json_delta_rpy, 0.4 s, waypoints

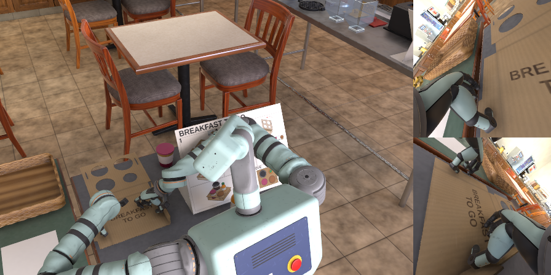R 506 111 780, 0 0 -100, 79 61 0, 28, tips 13 11 90, 13 68 91, 5 37 62. L 512 306 779, -7 -4 -100, -88 -48 8, 29, tips 13 -11 91, 13 -68 90, 5 -37 63. Base. Camera -445 483 1853, 68 -43 -60, -53 -85 1

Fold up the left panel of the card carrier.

{"right": {"position": {"x": 0.3, "y": -0.5, "z": -6.5}, "rotation": {"roll": -0.1, "pitch": 0.1, "yaw": 0.0}, "grip": 0.36, "thumb": {"thumb_x": 0.1, "thumb_y": -0.8, "thumb_z": 0.1}, "index": {"index_x": -0.2, "index_y": -0.5, "index_z": 0.7}, "middle": {"middle_x": 0.0, "middle_y": -0.8, "middle_z": 0.0}}, "left": {"position": {"x": -0.9, "y": -11.0, "z": 0.0}, "rotation": {"roll": -0.2, "pitch": 0.5, "yaw": 0.0}, "thumb": {"thumb_x": -0.1, "thumb_y": 0.0, "thumb_z": 0.0}, "index": {"index_x": -0.1, "index_y": 0.8, "index_z": 1.5}, "middle": {"middle_x": 0.8, "middle_y": 0.0, "middle_z": -0.4}}, "base": {"forward": 0.0, "left": 0.1, "turn_left": 0.0}}
